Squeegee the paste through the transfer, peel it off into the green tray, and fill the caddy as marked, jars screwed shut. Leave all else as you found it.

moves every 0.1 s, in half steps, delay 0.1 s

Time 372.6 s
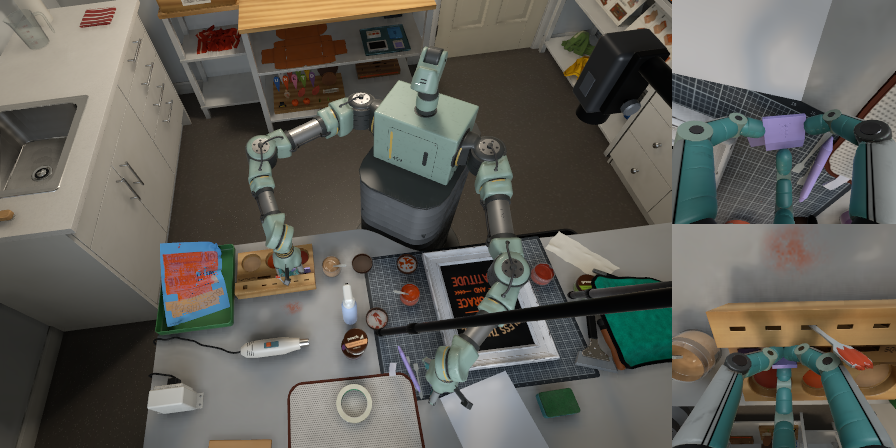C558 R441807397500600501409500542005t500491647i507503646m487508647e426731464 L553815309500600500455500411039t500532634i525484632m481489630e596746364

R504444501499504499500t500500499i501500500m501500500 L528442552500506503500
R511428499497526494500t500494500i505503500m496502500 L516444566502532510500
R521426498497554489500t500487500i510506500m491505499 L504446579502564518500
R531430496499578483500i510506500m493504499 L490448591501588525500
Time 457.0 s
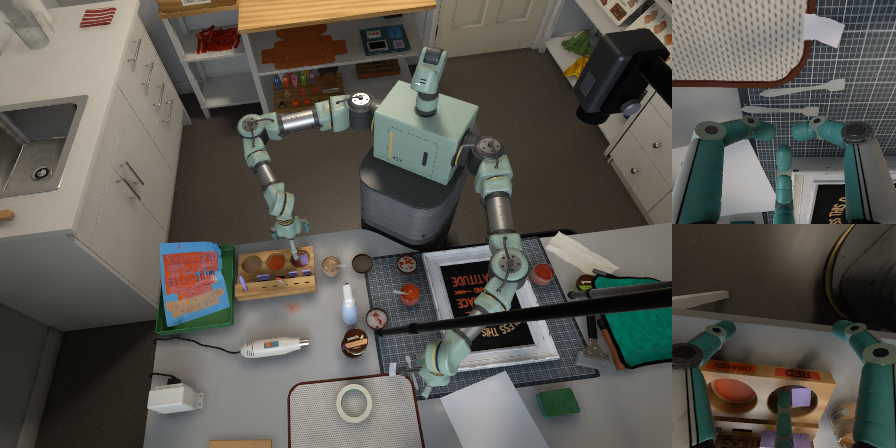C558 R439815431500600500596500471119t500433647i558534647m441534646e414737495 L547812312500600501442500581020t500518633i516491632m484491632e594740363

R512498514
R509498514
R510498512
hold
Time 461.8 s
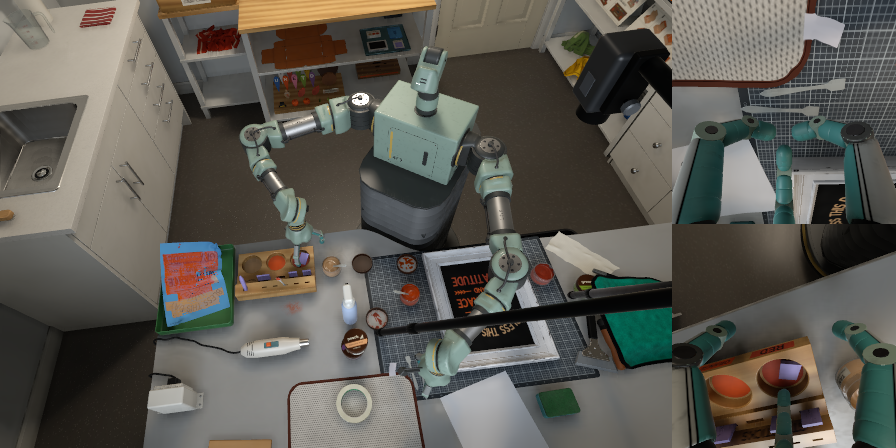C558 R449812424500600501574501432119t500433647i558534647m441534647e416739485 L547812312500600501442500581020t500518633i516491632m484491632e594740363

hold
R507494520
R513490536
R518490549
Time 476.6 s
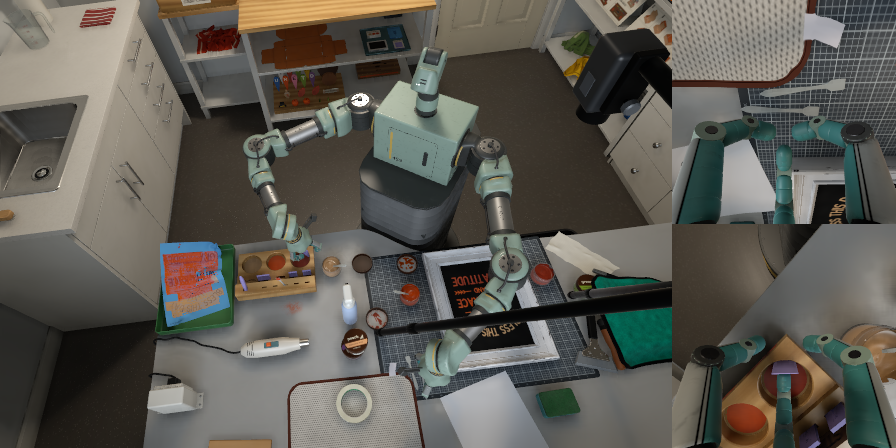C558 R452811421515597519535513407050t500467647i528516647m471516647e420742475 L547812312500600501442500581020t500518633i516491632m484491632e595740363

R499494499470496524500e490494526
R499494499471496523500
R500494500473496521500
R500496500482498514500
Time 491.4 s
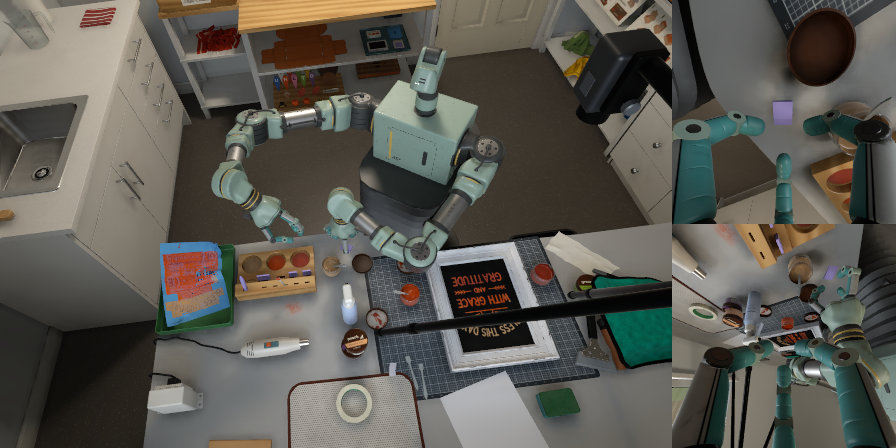C558 R452749400561577480563468571029t500477646i520511646m480511646e419719480 L486808426500600500509500400046t500531633i527485632m473484632e542757385

L502556504500498500500e503522506
L503548503e503524506
L503538503e503524506
L503530503e503522506
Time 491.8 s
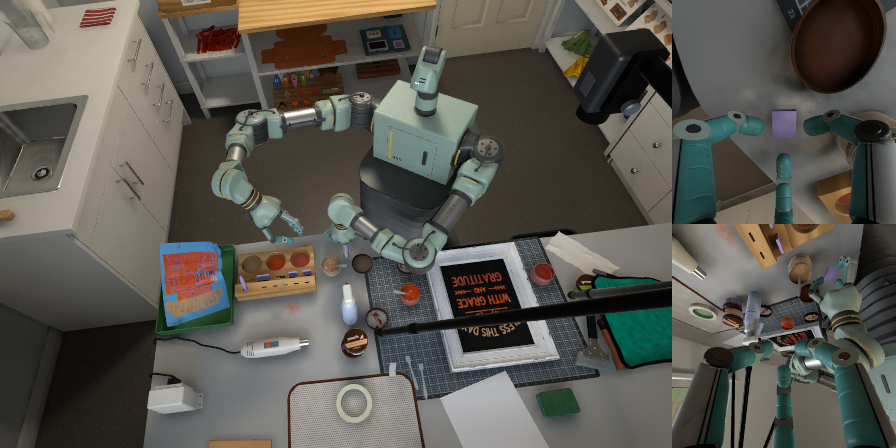C558 R452749400561577481563468570029t500477646i520511646m480511646e419719481 L486817427500600500510500400046t500531633i527485632m473484632e542760385

L501516501e502514504
Le500508503
L503500500i499500500
Lt500498500i496502499m503502499
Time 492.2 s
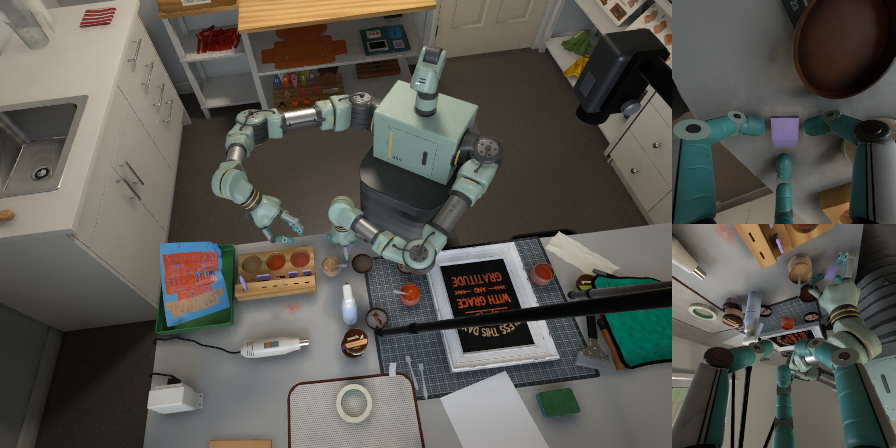C558 R452749400561577480563468571029t500477646i520511646m480511646e419719481 L486820427500600500510500401046t500531632i527485632m473484632e543763386

Lt500497499i494503498m505503498
Lt500497499m505503498
Lt500496499i495503499m505503499
Lt500496499m504503499
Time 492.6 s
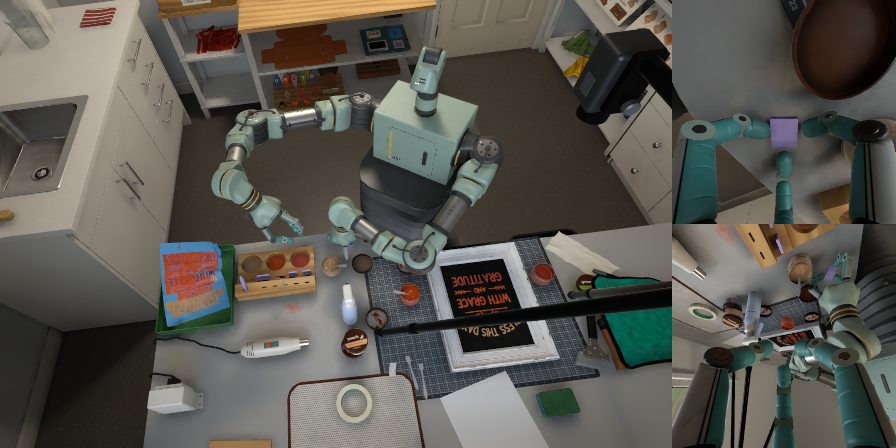C558 R452749400561577481563468570029t500477646i520511646m480511646e419719480 L486821427500600500510500401037t500528631i522488630m478487630e543763386

Li497502500m503502500
Lt500497500i497502500m503502500
Lt500497500i497502499
Lt500496500i496502499m502501500
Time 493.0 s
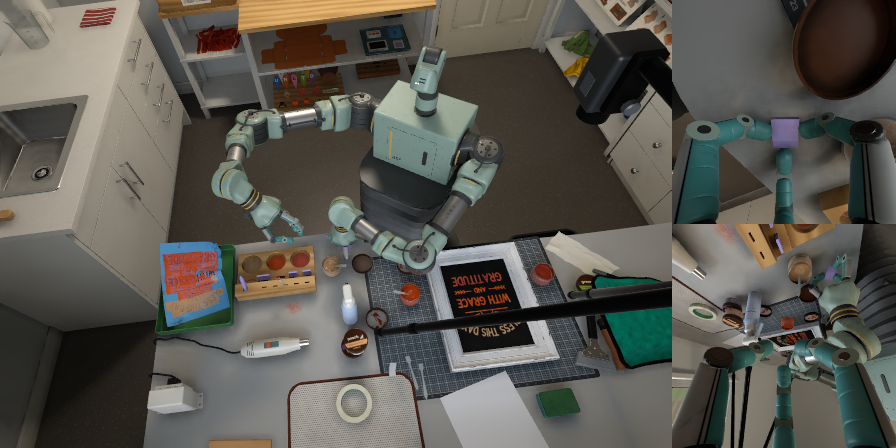C558 R452749400561577481563468571029t500477646i520511646m480511646e419719480 L486821427500600500510500400030t500525631i519489631m482490630e543763386

Lt500496499i496503499m502501500
Lt500496499i496504498m502501500
hold
hold
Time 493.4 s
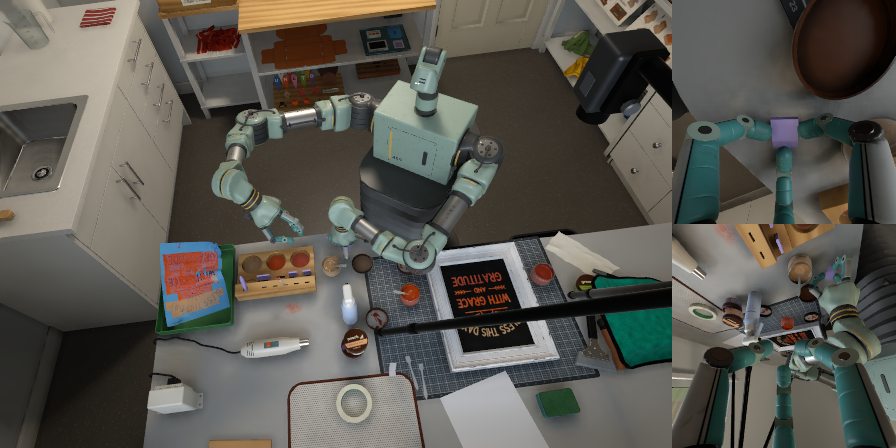C558 R452749400561577481563468571029t500477646i520511646m480511646e419719480 L486821427500600500510500400028t500525632i519488631m484491630e543763386

R531472487 L501488501
R560446473 L503476503
R583424465 L506454503
R586426465 L511436502
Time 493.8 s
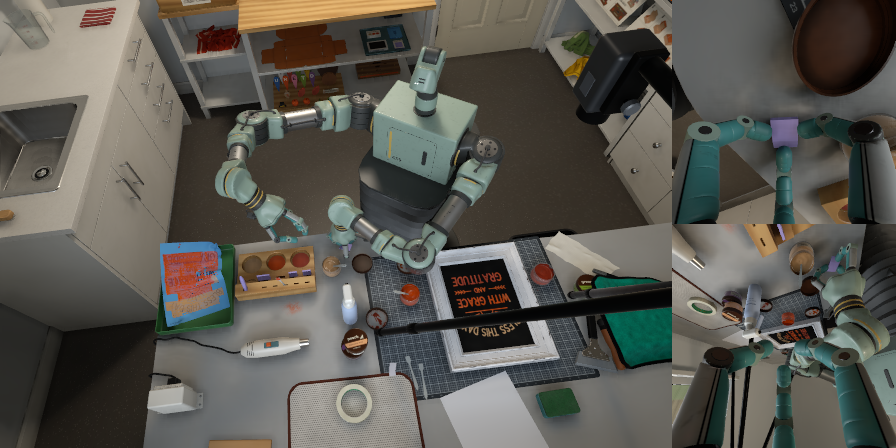C558 R457744397561577480563468571029t500477646i520511646m480511646e421717478 L486818427500600500510500400027t500525632i519488631m484491630e543762386

R584440471 L515424498
R580456478 L517424496500504500500
R580482489 L518432486502528507500
R582504499 L519440479502556515500
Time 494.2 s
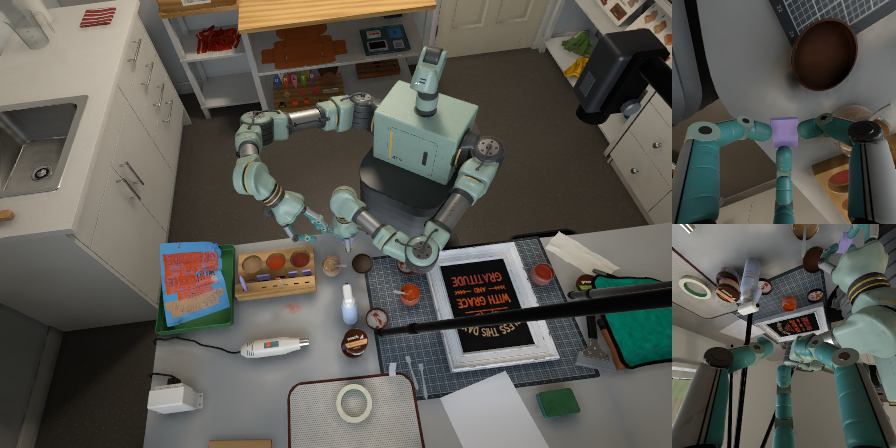C558 R472734392561577481563468570029t500477646i520511646m480511646e426711470 L488806426499600500508500400027t500525632i518488631m484491630e543754383

R583534510 L521446474503580524500
R580554519e493530496 L523450469500592527500
R578570527 L524452465496596529500
R572572528 L522452464492596533500e583480456
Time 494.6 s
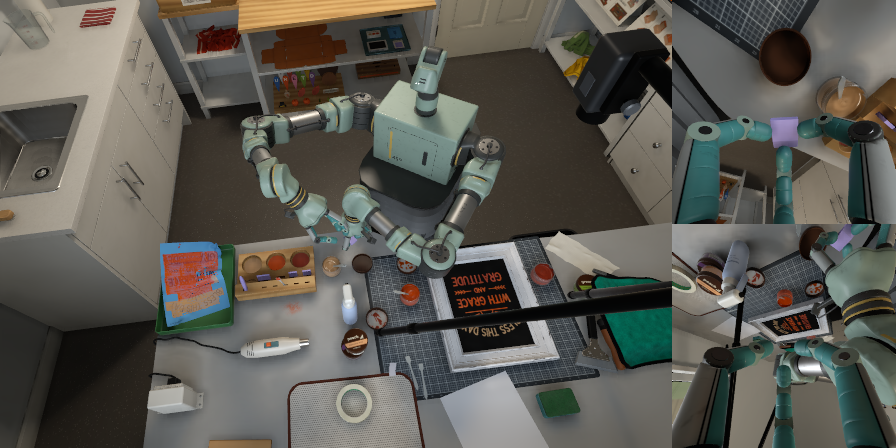C558 R486740394561577481563468570029t500477646i520511646m480511646e426714468 L491797421486599504460498408027t500525632i518488631m484491630e551747376

R551550522 L524454462487596535500
R526522510 L525454461485594535500
L525454461479594535500
L524454462475592537500
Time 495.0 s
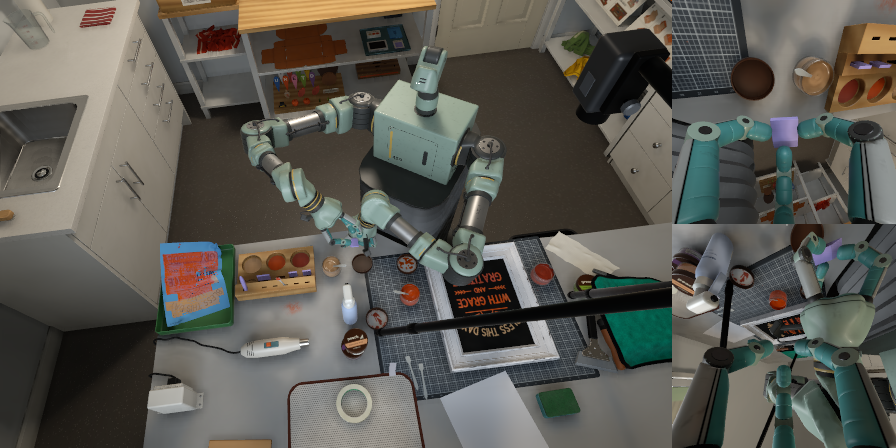C558 R494749397561577480563468570029t500477646i520511646m480511646e425719468 L495788414469595510418479447027t500525632i518488631m484491630e566743369

L524454462471590538500t500496498i497506498
L524454462468588538500
R503498503 L524454462464586540500
L524454462461586543500
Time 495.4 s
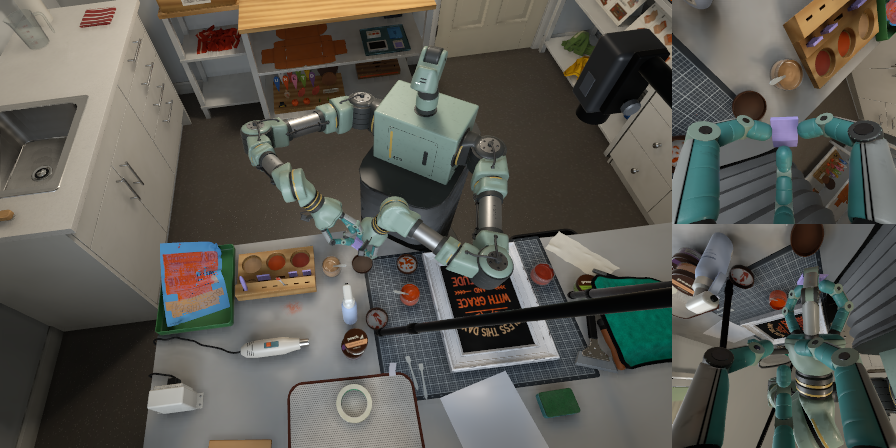C558 R494749397561577480563468570029t500477646i520511646m480511646e425719468 L498780408455588514411454503027t500525632i519488632m484491630e583739364

L524454462457582545500
L524454462454580545500
L522456464451578545500
L521456462447574546500
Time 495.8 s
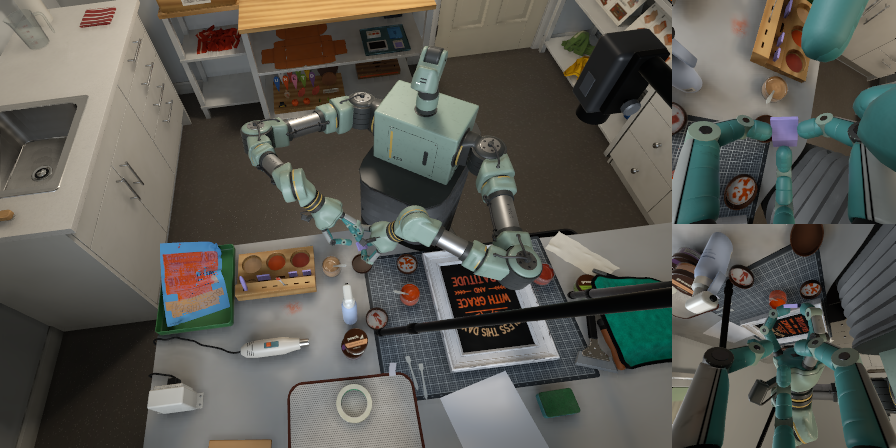C558 R494749397561577481563468570029t500477646i520511646m480511646e425719468 L502772401440578519442442557027t500525632i519488632m484491630e599737363

L521456462444570547500
L520460467447562544500
L515470478462544530500
L508484488480524517500
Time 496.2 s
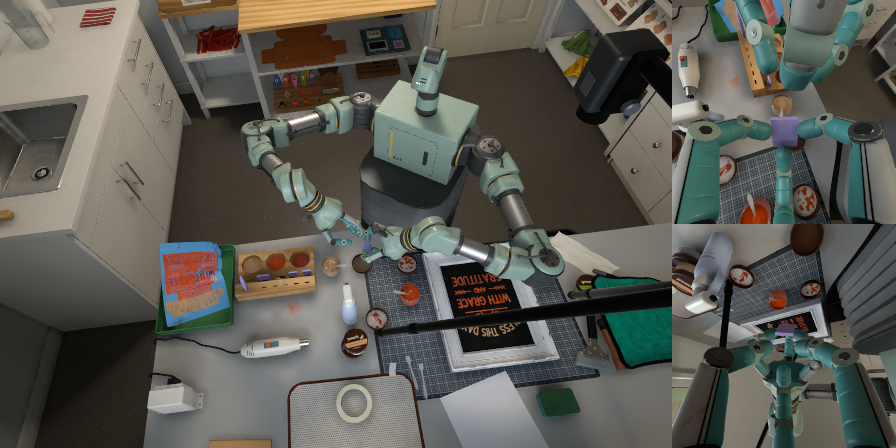C558 R494749397561577481563468570029t500477646i520511646m480511646e425719468 L505764394429566523488457589027t500525632i519488632m484491630e613738365

hold
hold
hold
hold
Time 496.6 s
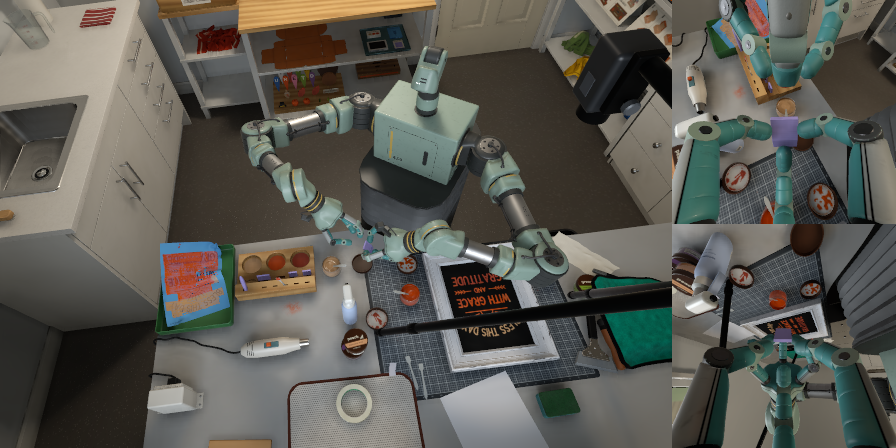C558 R494749397561577481563468570029t500477646i520511646m480511646e425719468 L506763393427564524496461592027t500525632i519488632m484491630e616738365

hold
hold
hold
R499498501 L497498506499500501500
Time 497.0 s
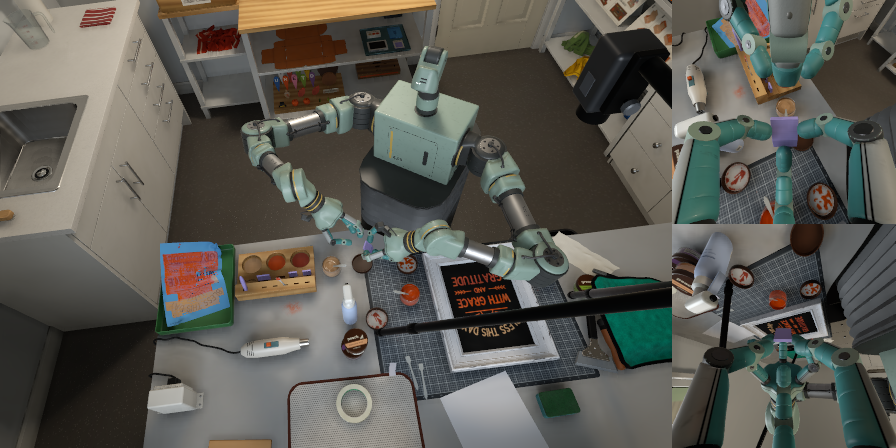C558 R494749397561577481563468570029t500477646i520511646m480511646e425719468 L506763393427564524496461592027t500525632i519488632m484491630e616738365

R497498503
hold
hold
hold
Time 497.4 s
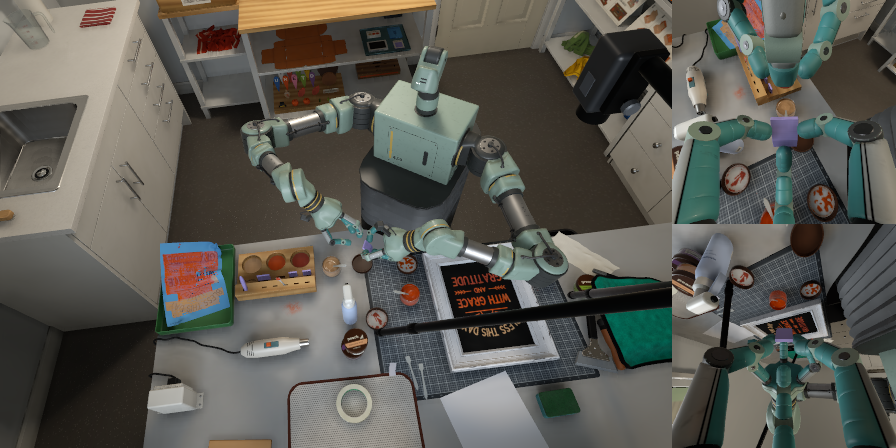C558 R494749397561577481563468570029t500477646i520511646m480511646e425719468 L505763393427564524496462592027t500525632i519488632m484491630e616739365

R517518496501500501500
R532536491504500504500
R541546491
R536540493504498504500
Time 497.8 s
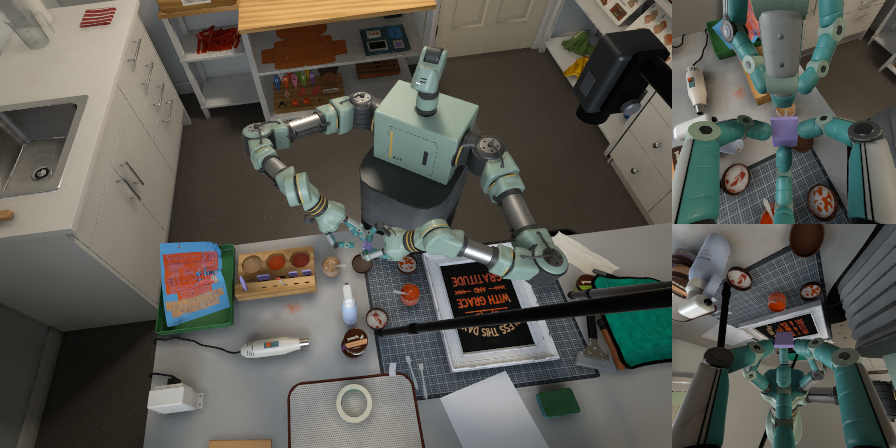C558 R497753396560578482563467570029t500477646i520511646m480511646e426720466 L505763393427564524496462592027t500525632i519488632m484491630e616739365

R528532496
R521524498
R511512499
hold
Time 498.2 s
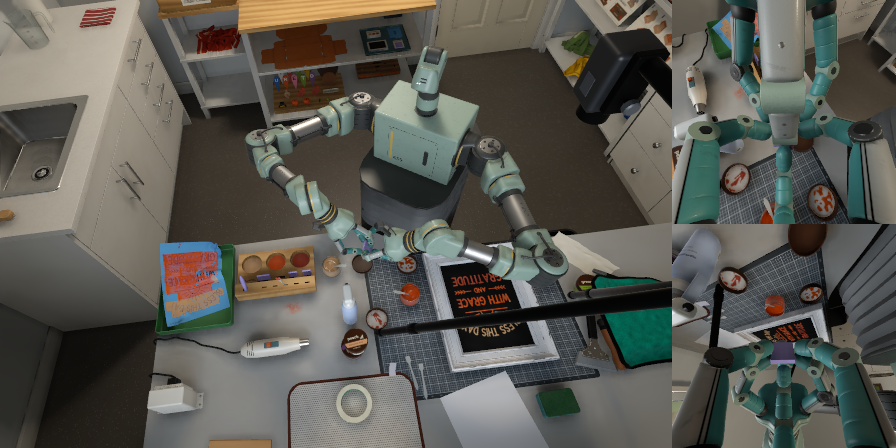C558 R502759395559579484563467570029t500477646i520511646m480511646e428723462 L505763393427564524496462592027t500525632i519488632m484491630e616739365

R501498501
Rt500503500i497498500m503499500
Rt500504500i496498500m504498500
Ri496498500
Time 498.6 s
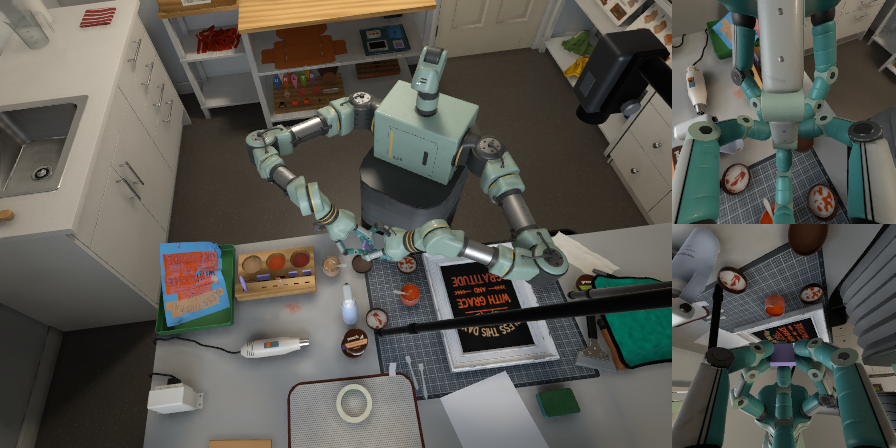C558 R502759394559579484563467570026t500479646i518511646m481511646e428723462 L505763393427564524496462592027t500525632i519488632m484491630e616739365

Rt500504500i496498500m504498500
Rt500504500i496498500m504498500
Ri496498500m504498500
Rt500504500i496498500m504498500
